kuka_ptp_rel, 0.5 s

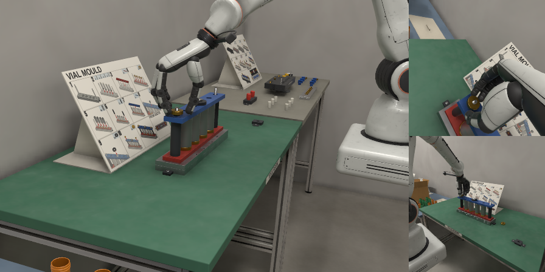R joints -25 15 107 8 25 -27, 615 303 182, 0 0 -100, 83 56 0, 36, tips 22 31 176, 30 90 178, 5 87 178, -17 84 173, -39 87 155. Torso joints 507. Base. Camera 63 1378 480, 38 -88 -30, -91 -41 5

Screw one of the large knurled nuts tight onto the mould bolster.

PTP_REL {A1 -0.91, A2 -0.40, A3 0.56, A4 -6.68, A5 -1.14, A6 10.26}
GRIP(9.1)
SET_thumb({thumb_x 2.0, thumb_y 28.5, thumb_z -9.0})
SET_index({index_x -1.2, index_y -18.8, index_z -5.9})
SET_middle({middle_x 1.3, middle_y -12.5, middle_z -4.3})
SET_ring({ring_x 0.0, ring_y -6.6, ring_z 0.0})
SET_little({little_x -0.1, little_y -5.6, little_z 0.0})
